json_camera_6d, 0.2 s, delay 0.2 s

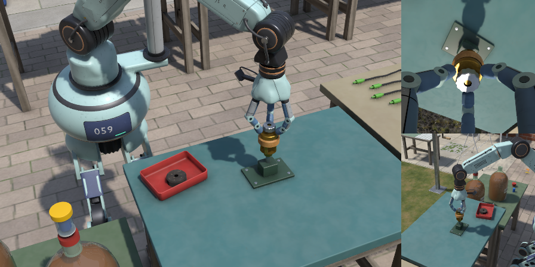R 170 -20 1202, 5 80 60, 93 -25 26, 37, tips 0 -27 146, 23 13 147, -23 13 146. Camera 871, -5 -80 -60
{"arm": {"position": [0.170, -0.020, 1.202], "rotation": [-0.358, -0.548, 0.755, 0.932, -0.253, 0.259], "gripper": 0.037, "thumb": [0.000, -0.027, 0.146], "index": [0.023, 0.013, 0.147], "middle": [-0.023, 0.013, 0.146]}}

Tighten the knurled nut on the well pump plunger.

{"arm": {"position": [0.170, -0.020, 1.202], "rotation": [-0.969, -0.105, 0.223, 0.241, -0.593, 0.768], "gripper": 0.035, "thumb": [0.000, -0.024, 0.146], "index": [0.021, 0.012, 0.147], "middle": [-0.021, 0.012, 0.146]}}
